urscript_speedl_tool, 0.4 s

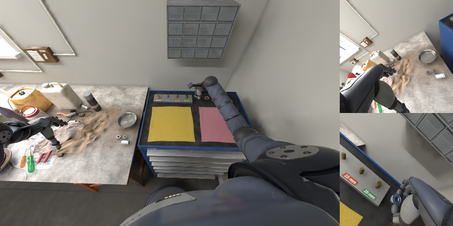R 191 573 601, 0 100 0, -7 0 100, 17, tips 17 23 107, 18 64 108, 6 45 64, -10 42 58, -22 41 52. L -471 450 236, 0 100 0, 34 0 -94, 96, tips 15 12 123, 21 -106 124, 4 -106 125, -13 -107 122, -28 -104 102. Base. Head -20 52. Camera 1576, 0 79 62, 100 0 0

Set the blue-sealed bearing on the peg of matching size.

speedl(in_tool([0.215, 0.037, -0.030, 0.01, 0.00, -0.24]), a=5) # right
rq_move(251) # right
set_thumb([0.000, 0.000, 0.000]) # right
set_index([0.000, 0.000, 0.000]) # right
set_middle([0.000, 0.000, 0.000]) # right
set_ring([0.000, 0.000, 0.000]) # right
set_little([0.000, 0.000, 0.000]) # right
speedl(in_tool([0.000, 0.000, 0.000, 0.00, 0.00, 0.00]), a=5) # left
rq_move(0) # left
set_thumb([0.000, 0.000, 0.000]) # left
set_index([0.000, 0.000, 0.000]) # left
set_middle([0.000, 0.000, 0.000]) # left
set_ring([0.000, 0.000, 0.000]) # left
set_little([0.000, 0.000, 0.000]) # left
set_base([0.000, 0.000, 0.000])
set_head([0.00, 0.00])
